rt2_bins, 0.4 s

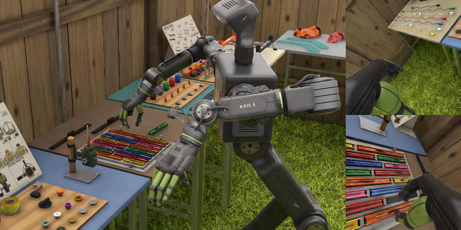R 414 -327 872, 1 0 -100, 94 35 1, 28, tips 15 26 124, 23 68 125, 6 68 125, -10 41 66, -22 39 59. L 289 528 1058, 1 0 -100, -76 -65 0, 96, tips 15 12 123, 21 -106 124, 4 -106 125, -13 -107 122, -28 -104 102. Base. Camera 340 1672 1753, -4 -92 -39, -100 4 1

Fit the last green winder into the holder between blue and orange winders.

0 89 97 124 129 128 72 181 128 128 128 128 128 128 128 128 128 128 128 128 128 128 128 128 128 128 128 128 128 0 128 128 128 128 128 128 128 128 128 128 128 128 128 128 128 128 128 128
